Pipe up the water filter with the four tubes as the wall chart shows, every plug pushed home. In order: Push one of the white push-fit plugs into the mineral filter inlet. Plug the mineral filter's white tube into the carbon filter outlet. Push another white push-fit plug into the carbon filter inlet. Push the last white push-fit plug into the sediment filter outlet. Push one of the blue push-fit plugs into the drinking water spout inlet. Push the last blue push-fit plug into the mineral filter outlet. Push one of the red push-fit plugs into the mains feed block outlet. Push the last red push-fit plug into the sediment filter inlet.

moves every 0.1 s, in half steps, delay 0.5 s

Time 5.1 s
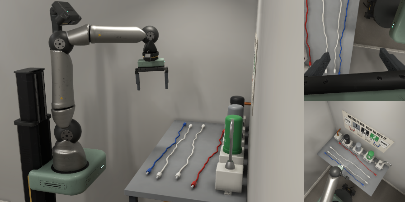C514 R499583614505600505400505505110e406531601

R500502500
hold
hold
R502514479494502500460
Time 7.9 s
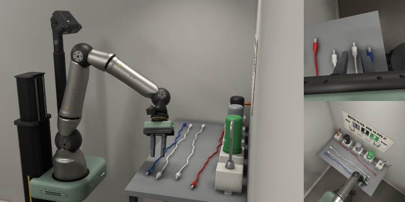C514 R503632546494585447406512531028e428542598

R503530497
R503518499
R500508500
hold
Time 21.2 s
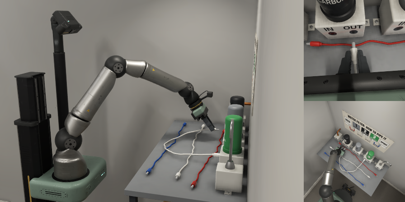C514 R572638639557581485473500404013e459558621

R517500496
R519500494499500497500e513508494
R517500494
R517500496
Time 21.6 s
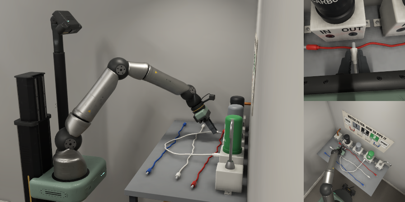C514 R574641639557581484473500404013e461560622

R516500498
R517500496
R521500495
R526500493
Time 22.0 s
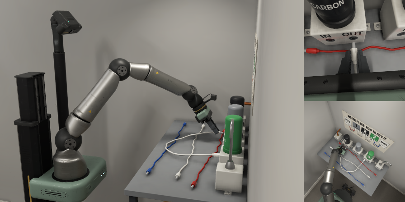C514 R577641638558580483473500404013e463561621

R529502492
R531502491
R526502493
R528502494
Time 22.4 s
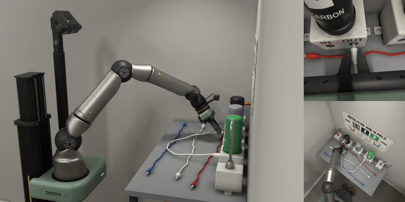C514 R580641637558580483472500404013e465563621

R526502493
R517502496
R507502498
R503502499
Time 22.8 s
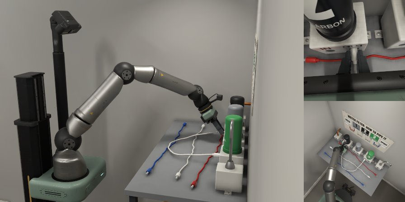C514 R583640637556581483472499404013e468565620

R500502500
hold
hold
R500500500500500500513
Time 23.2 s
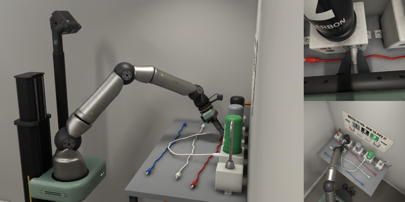C514 R582640637557581483472499404013e467565621

hold
R500500500
hold
hold
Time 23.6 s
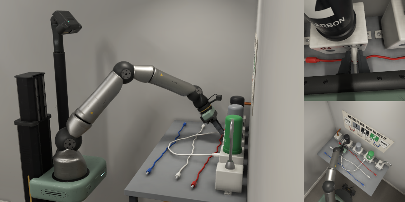C514 R582641637558580483473500404013e467564621

hold
R497488501
R490468505
R484454515500490500500
R480454531500474500500
R480468542500460500500
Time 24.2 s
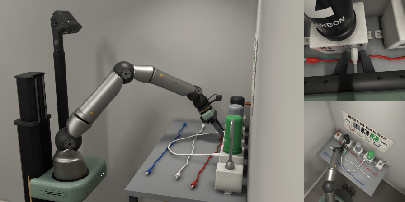C514 R582641637558580483473500404026e467564621

R481486549497452501500
R485500550497450501500
R486502553500450500500
R484502552500448500500
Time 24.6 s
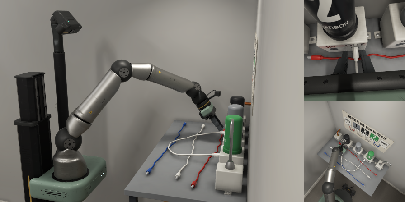C514 R580635638559580485476500403026e464561620

R484504552499448502500
R483504551499450502500
R483502551500448500500
R483502551500448500500
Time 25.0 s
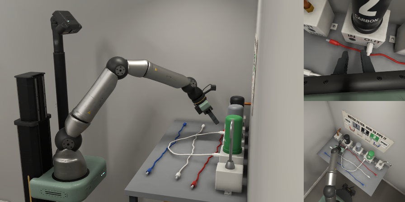C514 R576631649560580504509498400026e461558613

R483504549498448499500
R481502550498448499500
R480500548501450498500
R481502544501452498500
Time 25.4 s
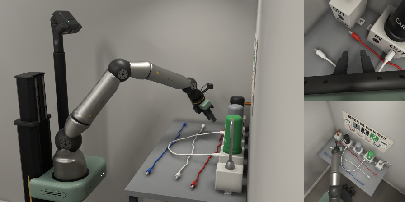C514 R572631662552580529551498414026e466560602

R482504540500456500500
R487504534500464500500
R491502524500476500500
R492500514500486500500
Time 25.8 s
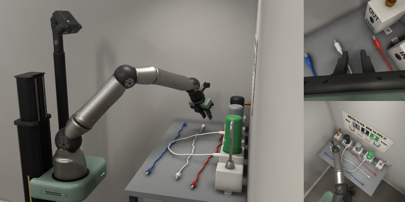C514 R568631673538581546580497440026e473567596

R498500506500494500500
R500500500
hold
hold
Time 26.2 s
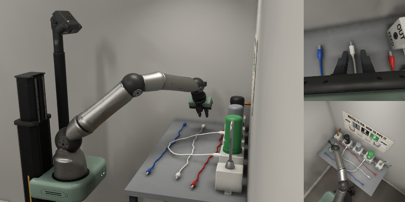C514 R565632681523580555594496467026e480575595

R502514505
R505530510
R505546515e518524503
R507552515
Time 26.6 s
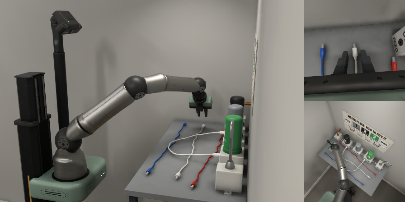C514 R564632682520580556596496471026e480575595

R506552511
R502544505
R502530501
R502518501
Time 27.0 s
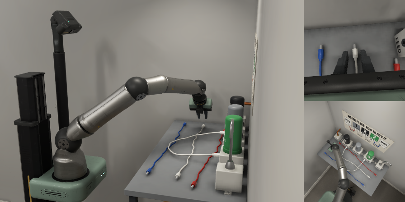C514 R565638684520581556596496471026e483578596

hold
hold
hold
R500500500500500500474
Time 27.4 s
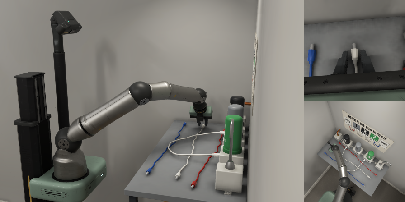C514 R566647686520580556596496471026e486582596

hold
hold
hold
hold
hold
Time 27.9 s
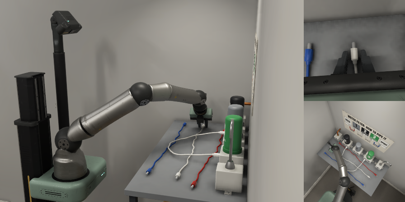C514 R566648686520580556596496471026e486583596

R497476497
R496452494500502500500
R499434487500514500500
R502434477499526502500
R506454468501538503500
R511482466502548501500
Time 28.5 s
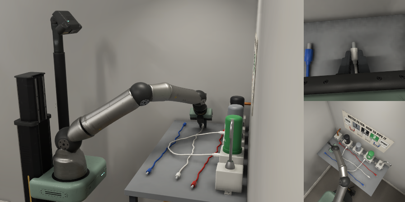C514 R566648686520580556596496471013e485582596

R513496466500552500500
R512496464499552502500
R512498462499552502500
R511498461500554500500
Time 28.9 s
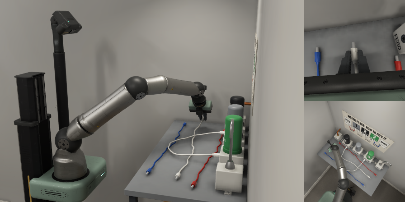C514 R566634682527581553591497458013e478572597

R508496462500554500500
R509496460500552500500
R509498460502552501500
R508498462502552501500
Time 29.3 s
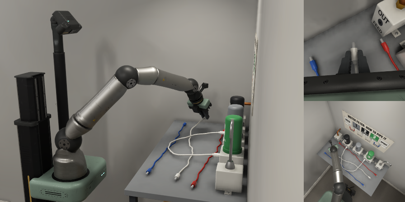C514 R569633674545581539568498426013e468563604

R508498462500552500500
R511502461500552500500
R518518464500548500500
R522534470500542500500
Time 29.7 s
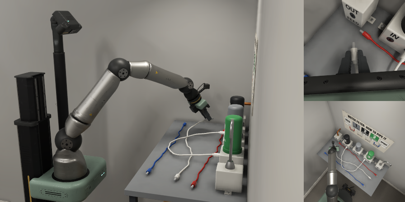C514 R571633665556580519533499406013e461558614

R523538479500532500500
R518530486500520500500
R510518491500510500500
hold
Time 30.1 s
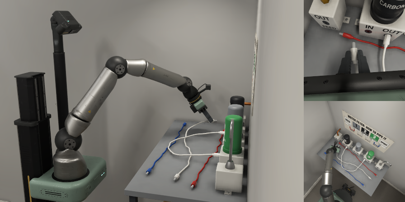C514 R573633656559580497494500400013e460560624

R500500500
hold
hold
hold
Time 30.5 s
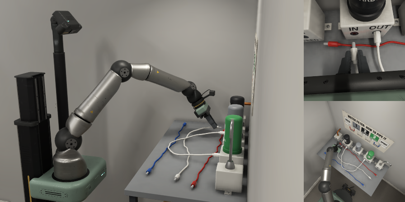C514 R577640652557581484474500404013e464565629

R510500497
R517502496
R519502494501500498500
R519500496
R517498496
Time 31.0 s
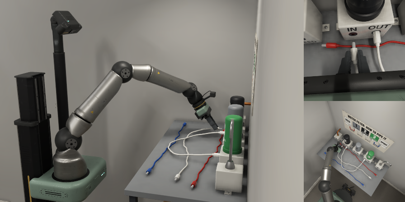C514 R578640652557580484473500404013e464565629

R515500495
R517500496
R522500493
R528502494
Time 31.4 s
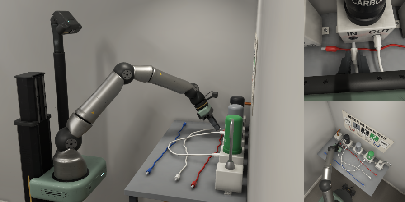C514 R581640651558580484473500404013e467567628

R531502492
R533502491499500497500
R528502494
R528502494
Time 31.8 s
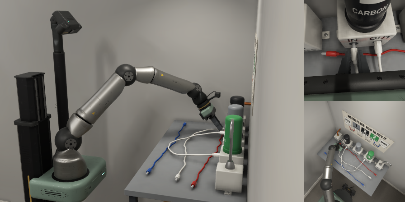C514 R584640650557580484473500404013e469568628

hold
R517502496
R507502498
R503502499
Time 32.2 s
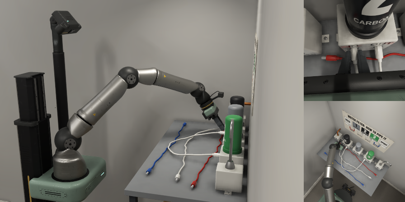C514 R586640650555582483472499404013e472572628

R500502500
hold
hold
R501500498500500500513
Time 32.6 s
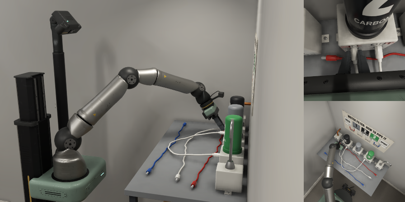C514 R586640650556581484473499404013e471571628

hold
hold
hold
hold
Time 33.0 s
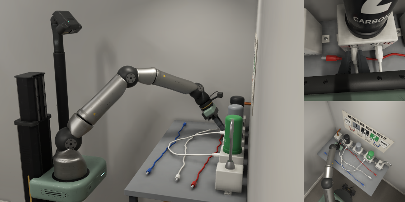C514 R586640650557580484473500404013e471570628

hold
R496488500
R487466499500502500500
R473454481500510500500
R458456452502520501500
R446468424502530501500e454454474
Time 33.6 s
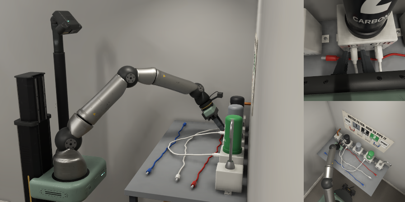C514 R586640649557580484473500404026e470570628

R440486400504540500500
R440500389504544500500
R438502387504544501500
R437502386504546501500
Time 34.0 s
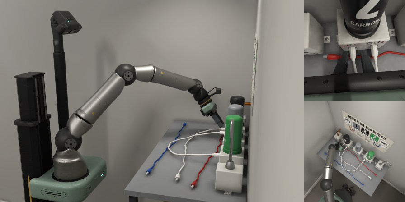C514 R583634648557580482470500405026e467566627

R437502386504546500500
R437504390504546500500
R438502388503546499500
R438502388503544499500
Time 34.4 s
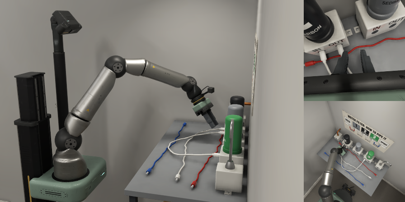C514 R570630628551581469445503417026e457557622

R436502388503544499500
R437502390503544499500
R436502392503544499500
R435502390503546499500
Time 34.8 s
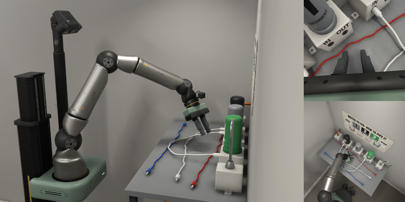C514 R556631603538582457420506441026e449551617

R437502390503546497500
R440500398501542496500
R444502410501536498500
R457502428501530498500
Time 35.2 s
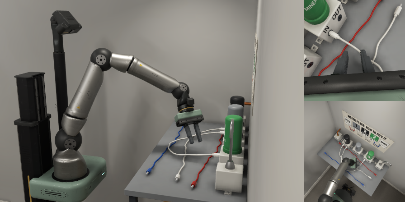C514 R542631578523582448405509471026e444548612

R471500448501522498500
R482500468500514500500
hold
R499500497
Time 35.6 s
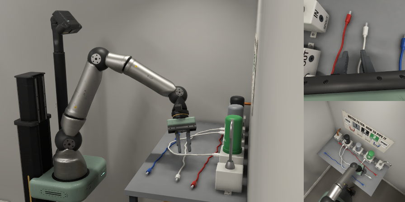C514 R526632552505583445401511508026e443547606

hold
hold
R501514496
R502530490
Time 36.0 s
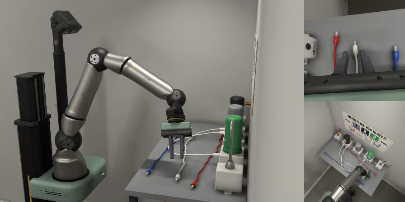C514 R520632542497584445403512523026e444547604

R504544484
R504552484
R504552489
R503544493
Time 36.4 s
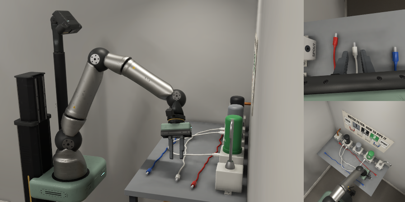C514 R520632542498584445403512523026e444547604

R503530497
R503518499
hold
hold
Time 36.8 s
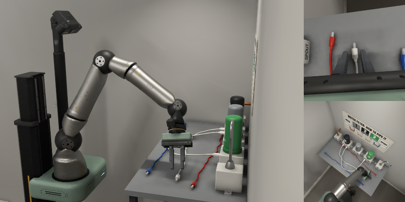C514 R521644538497584445403512523026e451551604

hold
R500500500500502500474
hold
hold
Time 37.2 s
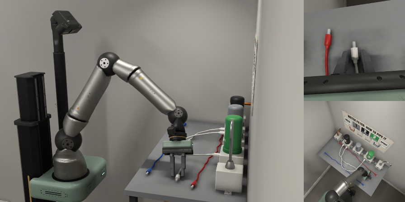C514 R521648538497584445403512523026e453552604

hold
hold
hold
R497478503
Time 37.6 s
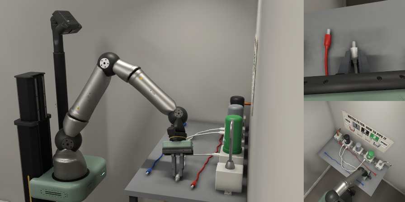C514 R521648538497584445404512524014e453552604

R496454509500498500500
R498434523500490500500
R503426542501482503500
R513440567502470507500
R521464585501458509500
R524476593499452508500
R524478595499450508500
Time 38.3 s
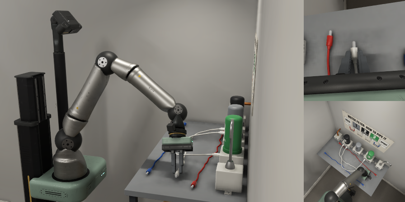C514 R521641539498584445403512522013e447549604

R524480593499450508500
R528482590497452507500
R533490581498452506500
R539500571499450504500
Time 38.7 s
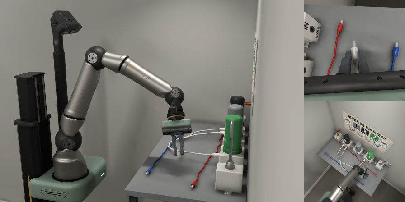C514 R524631552506584446400508500013e439546605

R543506561500450500500
R546510558500450500500
R548514555502450501500
R548514555502450501500
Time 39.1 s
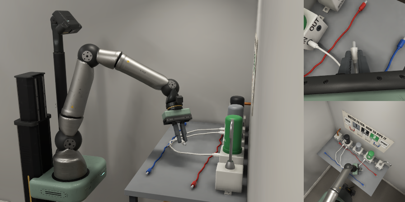C514 R529626573521584450407502463013e433544607

R551518552501450498500
R557524547501452498500
R563534531500462500500
R566544512500472500500
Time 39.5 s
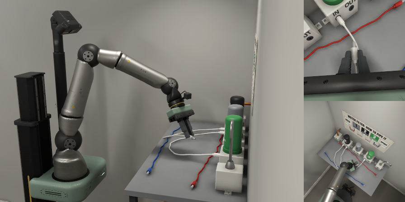C514 R539627587537584460428499431013e433544608

R552542498503482499500
R534530494503492499500
R515514495500496500500
hold
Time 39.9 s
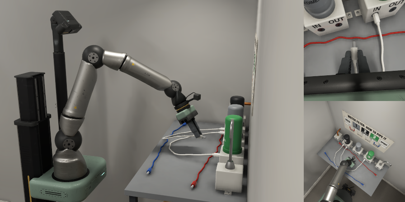C514 R550631599549584477458500409013e439546607

hold
hold
R509500499500498500500
R517500496500496500500
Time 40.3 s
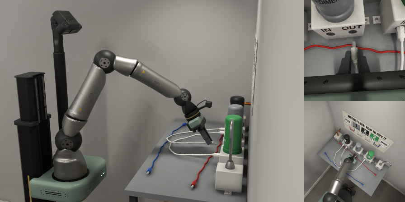C514 R562640600552584486473500404013e451551606

R517502494
R517500494
R516500498
R514502497
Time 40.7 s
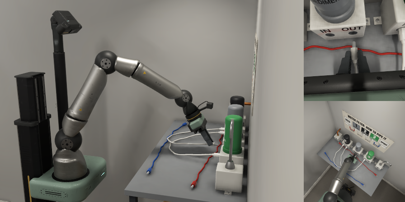C514 R562640599552584486473500404013e451551606

R517500496
R520500493
R526500493
R529500492
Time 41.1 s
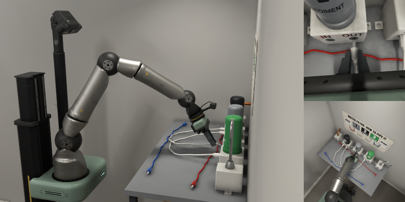C514 R567640598552584487475500403013e454553604

R531500492500500496500
R526502493
R526500493
R524500494
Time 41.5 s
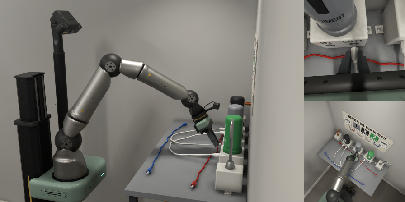C514 R570640597551585487475500403013e457554604

R514500497
R504500500
R500500500
R497500501
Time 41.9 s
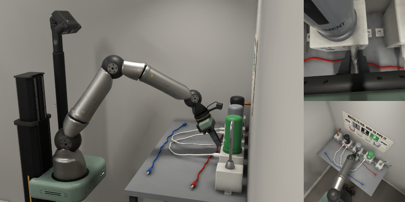C514 R571640597550585487475500403013e458555604

hold
hold
R500500500500498500513
hold
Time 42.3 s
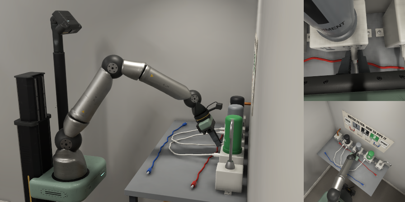C514 R571640597551585487475500403013e458555604

R500500500
R500496500
R492478499500502500500
R479460498500506500500
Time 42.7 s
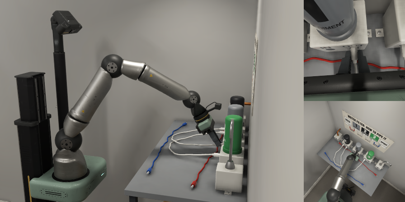C514 R571640597553584487475500403013e457554604

R456454487500518500500
R437460474502532501500
R425476461504542500500
R420494450504550500500
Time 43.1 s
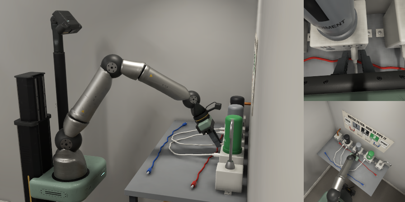C514 R571640597553584487475500403026e456554604

R417502447503552499500
R417504449503552499500
R415502448504554500500
R415502448504554500500
